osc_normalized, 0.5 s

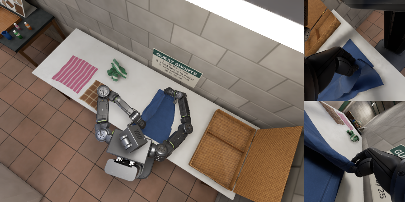R 638 -131 107, 20 22 -96, 25 93 26, 0, tips 15 39 102, 21 51 106, 3 52 105, -11 45 103, -23 46 92. L 243 7 176, 7 28 -96, 25 92 29, 0, tips 15 -39 101, 16 -52 106, 3 -47 105, -10 -44 103, -24 -45 92. Base. Camera -7 -140 1583, 33 8 -94, 29 -96 3

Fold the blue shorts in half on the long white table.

[0.048, 0.220, 0.001, 0.000, 0.000, 0.000, 1.00, 0.000, 0.000, 0.000, 0.000, 0.000, 0.000, 0.000, 0.000, 0.000, 0.000, 0.000, 0.000, 0.000, 0.000, 0.000, 0.000, 0.000, 0.000, 0.000, 0.000, 0.000, 1.00, 0.000, 0.000, 0.000, 0.000, 0.000, 0.000, 0.000, 0.000, 0.000, 0.000, 0.000, 0.000, 0.000, 0.000, 0.000, -0.039, -0.220, 0.000]
